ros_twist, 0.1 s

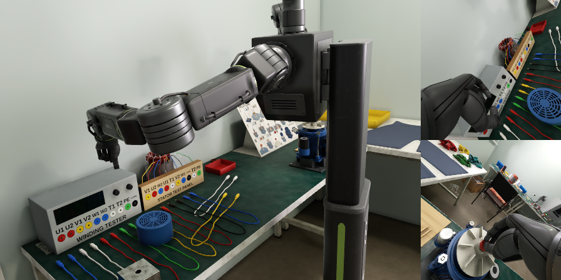R 113 -530 230, 0 0 -100, -97 25 0, 0, tips 13 35 102, 19 47 104, 5 48 104, -8 34 55, -18 33 50. L 503 322 267, 0 0 -100, -76 66 0, 10, tips 14 -23 90, 15 -56 92, 6 -36 63, -9 -34 55, -18 -33 50. Base. Camera -230 1015 627, 48 -83 -29, -88 -48 -8

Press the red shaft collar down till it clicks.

right_twist: {linear: {x: 0.001, y: 0.008, z: -0.029}, angular: {x: 0.04, y: -0.02, z: 0.01}}
right_gripper: {position: 0.015}
right_thumb: {thumb_x: -0.001, thumb_y: -0.010, thumb_z: 0.004}
right_index: {index_x: 0.002, index_y: 0.015, index_z: 0.005}
right_middle: {middle_x: 0.000, middle_y: 0.000, middle_z: 0.000}
right_ring: {ring_x: 0.000, ring_y: 0.000, ring_z: 0.000}
right_little: {little_x: 0.000, little_y: 0.000, little_z: 0.000}
left_twist: {linear: {x: 0.000, y: 0.004, z: -0.001}, angular: {x: 0.00, y: 0.00, z: 0.00}}
left_gripper: {position: 0.010}
left_thumb: {thumb_x: 0.000, thumb_y: 0.000, thumb_z: 0.000}
left_index: {index_x: 0.000, index_y: 0.000, index_z: 0.000}
left_middle: {middle_x: 0.000, middle_y: 0.000, middle_z: 0.000}
left_ring: {ring_x: 0.000, ring_y: 0.000, ring_z: 0.000}
left_little: {little_x: 0.000, little_y: 0.000, little_z: 0.000}
cmd_vel: {linear: {x: 0.000, y: 0.000}, angular: {z: 0.00}}
